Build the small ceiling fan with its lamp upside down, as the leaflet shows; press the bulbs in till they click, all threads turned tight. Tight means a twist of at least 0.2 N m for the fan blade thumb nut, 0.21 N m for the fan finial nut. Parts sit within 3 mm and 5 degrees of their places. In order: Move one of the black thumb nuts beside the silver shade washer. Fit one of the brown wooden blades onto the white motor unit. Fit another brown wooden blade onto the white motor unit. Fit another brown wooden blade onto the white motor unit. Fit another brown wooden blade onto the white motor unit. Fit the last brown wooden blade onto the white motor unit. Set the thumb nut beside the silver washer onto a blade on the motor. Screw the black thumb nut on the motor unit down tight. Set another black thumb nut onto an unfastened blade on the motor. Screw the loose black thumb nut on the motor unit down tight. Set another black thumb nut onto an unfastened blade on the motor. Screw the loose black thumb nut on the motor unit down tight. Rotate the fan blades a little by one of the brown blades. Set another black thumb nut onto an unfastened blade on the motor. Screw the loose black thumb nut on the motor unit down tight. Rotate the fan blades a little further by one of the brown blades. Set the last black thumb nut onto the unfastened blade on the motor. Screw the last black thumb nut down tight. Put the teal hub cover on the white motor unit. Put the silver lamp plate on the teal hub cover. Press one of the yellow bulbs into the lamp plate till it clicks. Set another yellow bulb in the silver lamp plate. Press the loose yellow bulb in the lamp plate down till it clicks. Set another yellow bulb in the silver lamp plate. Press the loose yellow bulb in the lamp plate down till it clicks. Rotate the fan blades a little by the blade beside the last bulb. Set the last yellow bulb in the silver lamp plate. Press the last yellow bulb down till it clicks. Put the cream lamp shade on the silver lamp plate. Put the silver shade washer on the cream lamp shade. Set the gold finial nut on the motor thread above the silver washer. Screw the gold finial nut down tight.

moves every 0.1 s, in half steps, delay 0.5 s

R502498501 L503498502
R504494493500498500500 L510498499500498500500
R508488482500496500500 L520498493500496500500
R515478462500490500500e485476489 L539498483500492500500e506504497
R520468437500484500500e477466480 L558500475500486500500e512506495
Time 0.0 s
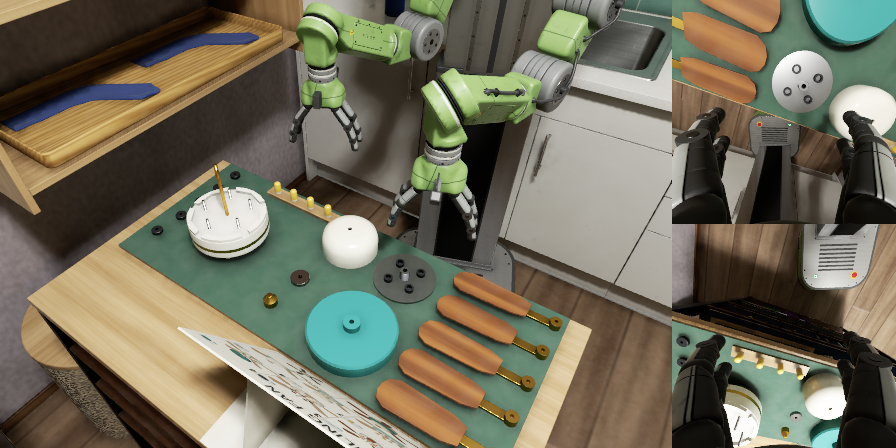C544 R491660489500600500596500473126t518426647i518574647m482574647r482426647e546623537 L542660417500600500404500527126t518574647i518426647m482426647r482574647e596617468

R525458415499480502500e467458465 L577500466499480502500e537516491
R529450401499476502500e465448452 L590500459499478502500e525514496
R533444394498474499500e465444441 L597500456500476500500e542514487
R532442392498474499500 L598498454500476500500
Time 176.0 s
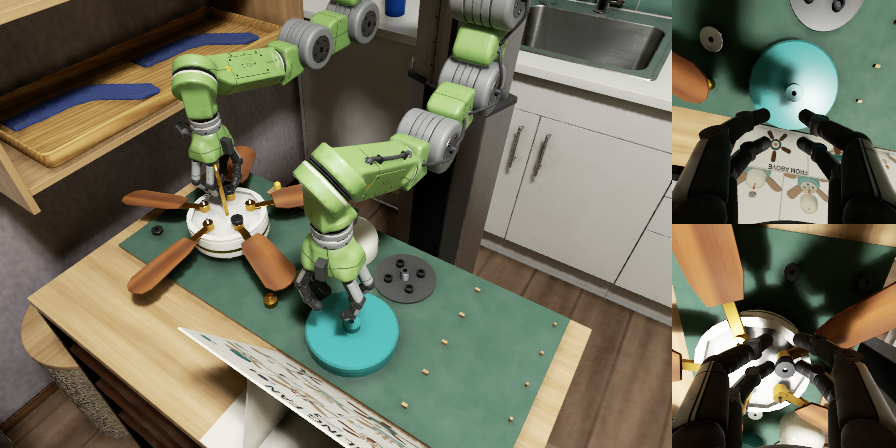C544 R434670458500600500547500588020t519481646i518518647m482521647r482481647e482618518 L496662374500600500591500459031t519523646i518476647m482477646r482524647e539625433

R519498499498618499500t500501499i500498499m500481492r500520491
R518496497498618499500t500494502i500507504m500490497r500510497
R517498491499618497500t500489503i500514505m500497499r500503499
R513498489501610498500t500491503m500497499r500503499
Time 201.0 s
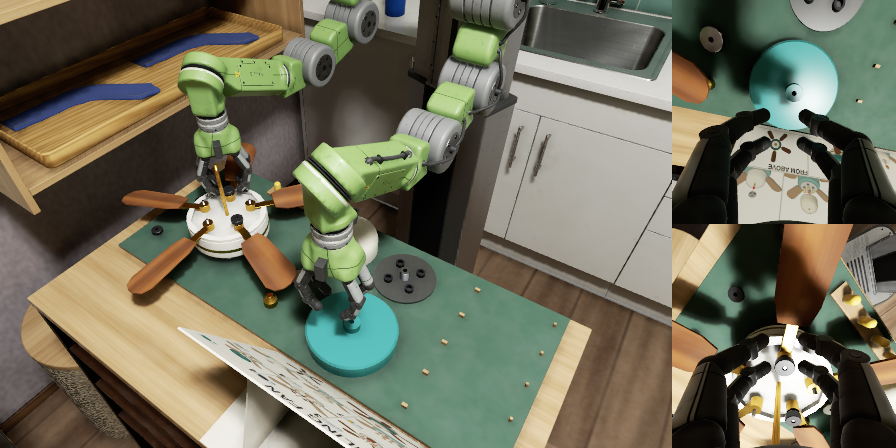C544 R436670461500600500595500530031t519477646i518524646m482524646r482476646e483628519 L496662374500600500591500459031t519523646i518476647m482477646r482524647e539625433

R516498509498598499500t500511495i500483492m500481492r500517493
R517500507500600500500t500519491i500472485m500469484r500529485
R517500503500600500500t500518491i500474486m500466482r500532483
R516498500501600498500t500509495i500487493m500471485r500528486
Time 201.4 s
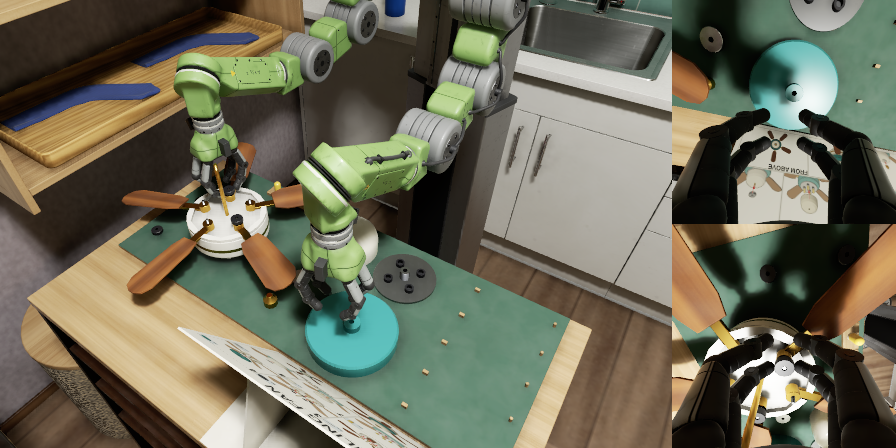C544 R435670459500600500572500569020t519482646i518518646m482519647r482481646e482626518 L496662374500600500591500459031t519523646i518476647m482477646r482524647e539625433

R515496497501602498500t500491504i500514507m500499501r500502501
R514498496500602500500t500490504
R514498496498600499500r500503501
R514498496498594499500t500493501i500510502m500501500r500501500
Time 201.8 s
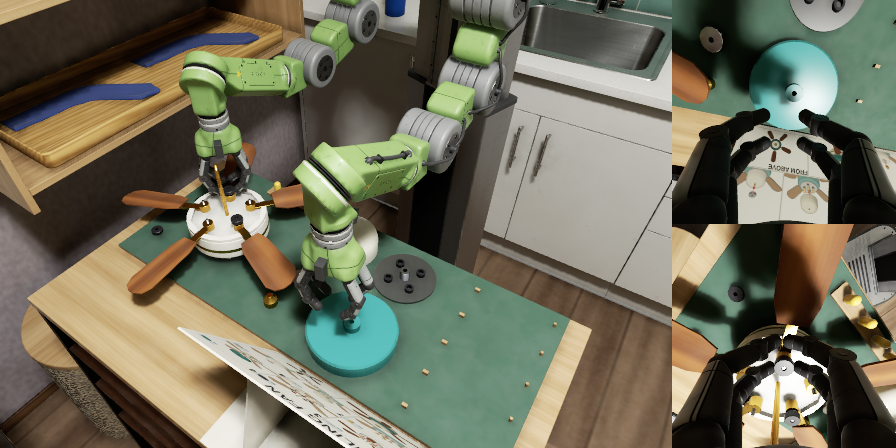C544 R438670461500600499599500512000t519492642i518504640m482517646r482482646e483630519 L496662374500600500591500459031t519523646i518476647m482477646r482524647e539625433

R509498496500564500500t500492500i500510500m500506499r500496499
R503500499501530498500t500493500m500507499r500495499
R500500500r500495499
Rt500499501i500501500m500502500r500498500
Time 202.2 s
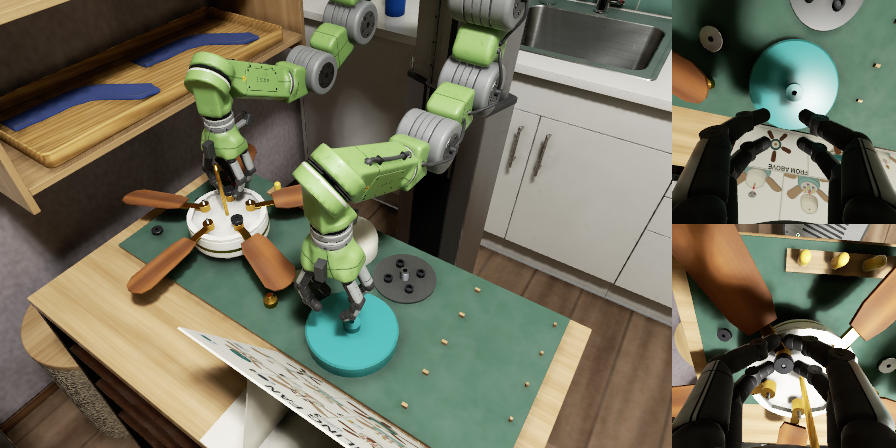C544 R440670459500600500581500441008t519486645i518511645m482518647r482481647e484633518 L496662373500600500591500459031t519523646i518476647m482477646r482524647e539625433

hold
Rt500501500m500499500
hold
hold
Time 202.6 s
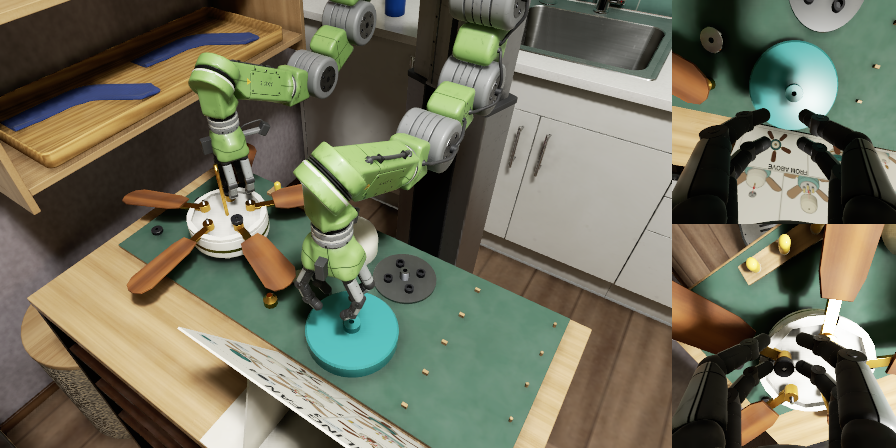C544 R442670459500600500546500411027t519478646i518521647m482521647r482479647e484635517 L496662374500600500591500459031t519523646i518476647m482477646r482524647e539625433

R496498507499458502500
R493498512499416502500
R489498515500400500500
R489498512500398500500t500503500i500497500m500498500r500503500
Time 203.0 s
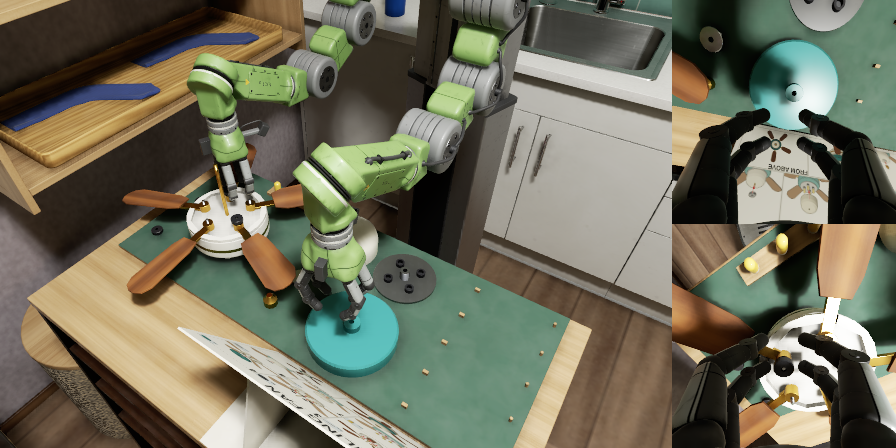C544 R442670458500600500544500410032t519476647i518524647m482524646r482476647e484635517 L496662374500600500591500459031t519523646i518476647m482477646r482524647e539625433

R486500508500398500500t500505500i500495500m500495500r500505500
R487500506500404500500r500505500
R491498504499436502500t500505500i500495500m500495500r500506500
R498498503499478502500i500496500m500495500
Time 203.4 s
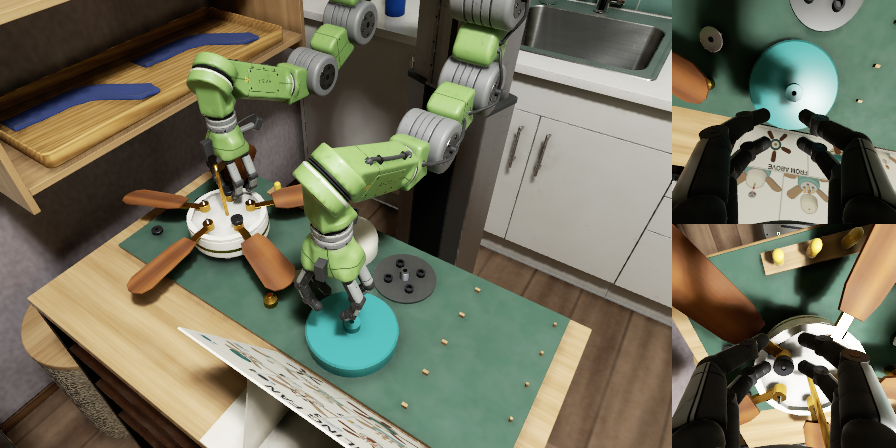C544 R441670460500600500575500434031t519476647i518524647m482524646r482476647e484634518 L496662374500600500591500459031t519523646i518476647m482477646r482524647e539625433

R506498501500534500500t500507498i500490497m500490497r500511496
R513498501500580500500t500515493i500477489m500476489r500525488
R515500497500598500500t500499501i500501501m500497500r500502500
R515498495500602500500r500502500
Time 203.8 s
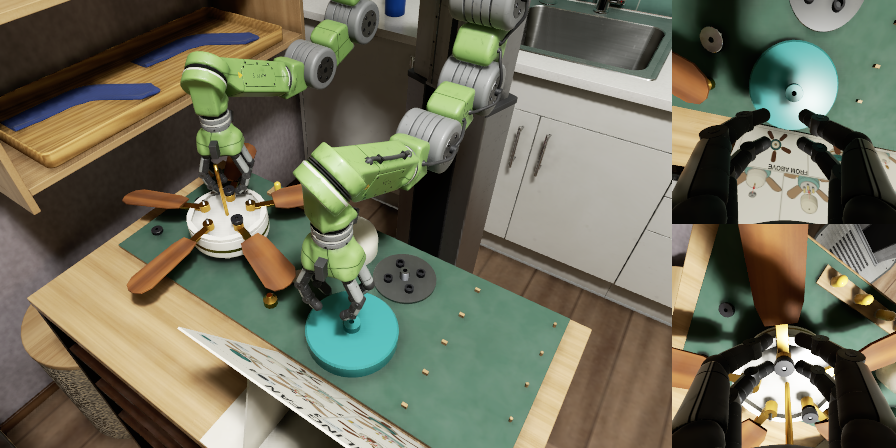C544 R438670461501600500600499499022t519481647i518519647m482520646r482480647e483630519 L496662374500600500591500459031t519523646i518476647m482477646r482524647e539625433

R515498495500602500500t500493503m500497500
R515500495500596500500t500495501i500507502m500499500r500501499
R509498496498564499500t500491500i500510500m500505499r500496499
R503498499498530499500i500508500m500506499r500495499
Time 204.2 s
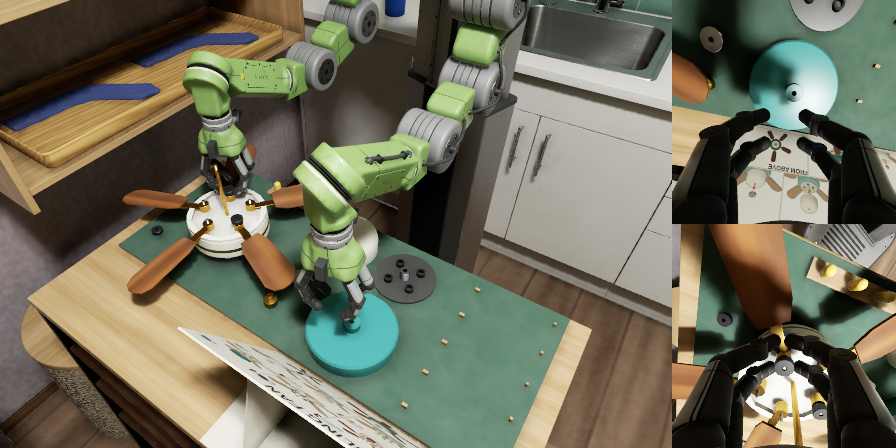C544 R439670461500600500594500467000t519492643i518505641m482518646r482482647e484631519 L496662374500600500591500459031t519523646i518476647m482477646r482524647e539625433

R500498500500510500500t500495500m500506499r500495499
Rm500503500r500497500
Rr500499500
hold
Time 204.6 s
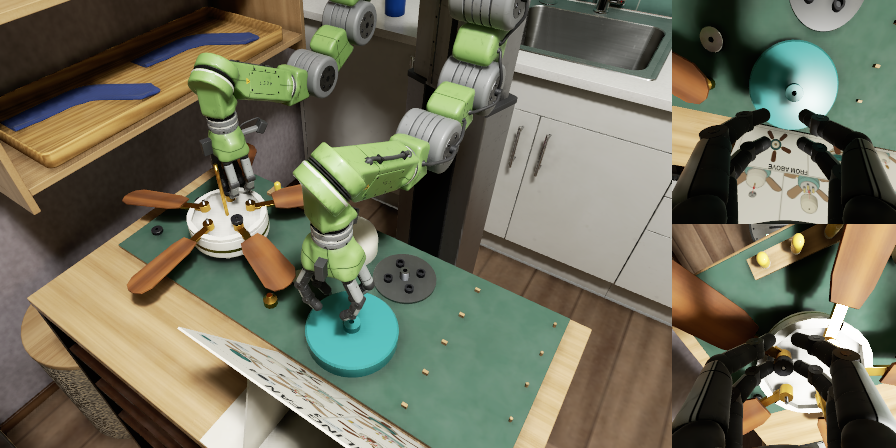C544 R442670459499600500551500414018t519483647i518517647m482519647r482480647e484635518 L496662374500600500591500459031t519523646i518476647m482477646r482524647e539625433

hold
hold
R500498504
hold
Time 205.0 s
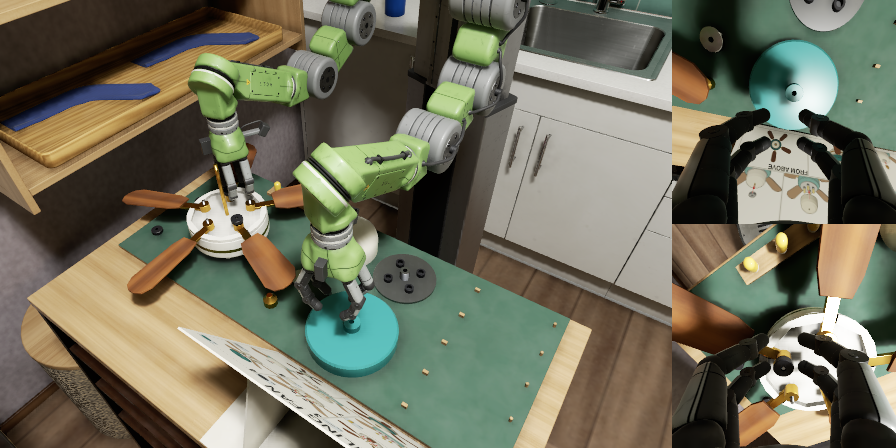C544 R442670458500600500544500410031t519476647i518524647m482524646r482475646e484635517 L496662374500600500591500459031t519523646i518476647m482477646r482524647e539625433

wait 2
R501490503
R501478503
R502460504
R501444505
R496432511500502500500
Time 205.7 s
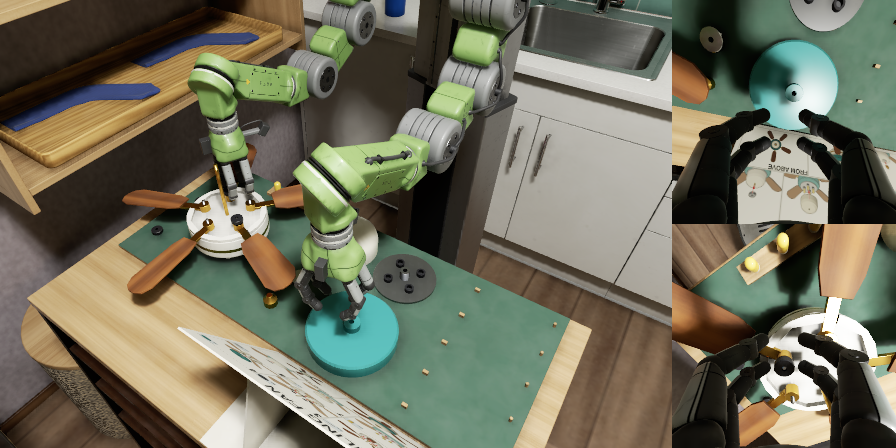C544 R442670458500600500544500410032t519476647i518524647m482524646r482475646e484635517 L496662374500600500591500459031t519523646i518476647m482477646r482524647e539625433

R487428518500508500500
R481436521500522500500
R479446520501538498500
R480462511501558498500
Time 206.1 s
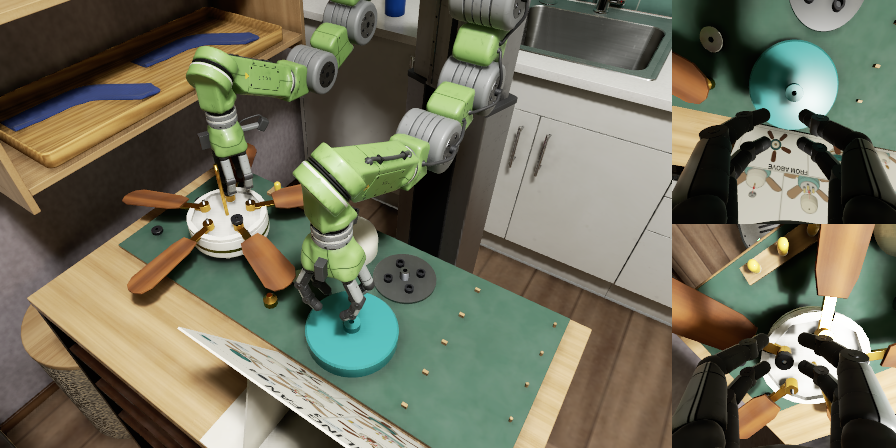C544 R442665459500600500544500410032t519476647i518524647m482524646r482475646e484631517 L496662374500600500591500459031t519523646i518476647m482477646r482524647e539625433

R482474499500574500500
R484488491500580500500
R487502486500576500500
R491522488499560502500
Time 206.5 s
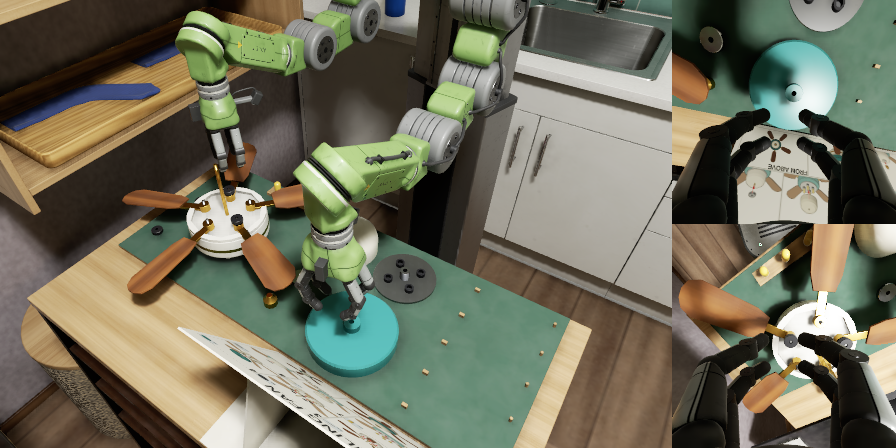C544 R440651461499600500537500407032t519476647i518524647m482524646r482475646e483617519 L496662374500600500591500459031t519523646i518476647m482477646r482524647e539625433

R495542493499542502500e497532494
R499564497498524499500e501538503 Le498498499
R500578500e505542507 Le498496499
R499576502499502502500
